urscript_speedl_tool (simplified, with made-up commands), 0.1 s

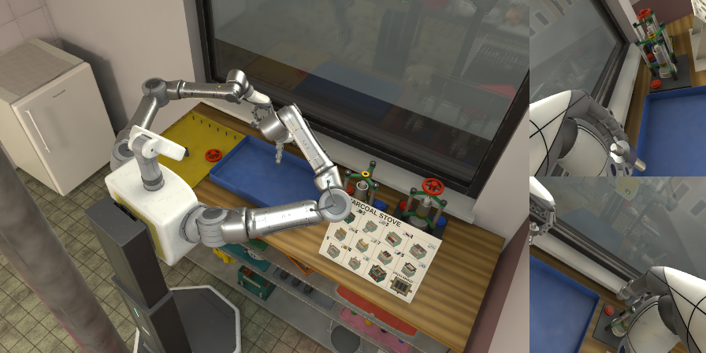R 75 1153 1181, 0 100 0, 65 0 76, 104, tips 9 -10 133, 25 112 135, 6 113 135, -11 113 131. L -21 1280 1525, 0 100 0, -100 0 -5, 22, tips 15 -31 134, 26 -69 135, 7 -68 135, -11 -47 60. Base. Camera 2407, -1 74 67, 100 1 0

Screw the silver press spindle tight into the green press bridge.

right: speedl(in_tool([-0.012, 0.002, 0.002, 0.00, 0.00, 0.00]), a=5)
right: rq_move(0)
right: set_thumb([0.000, 0.000, 0.000])
right: set_index([0.000, 0.000, 0.000])
right: set_middle([0.000, 0.000, 0.000])
right: set_ring([0.000, 0.000, 0.000])
left: speedl(in_tool([0.006, -0.009, 0.000, 0.00, 0.00, 0.00]), a=5)
left: rq_move(238)
left: set_thumb([0.000, 0.000, 0.000])
left: set_index([0.000, 0.000, 0.000])
left: set_middle([0.000, 0.000, 0.000])
left: set_ring([0.000, 0.000, 0.000])
set_base([0.058, -0.216, -0.17])
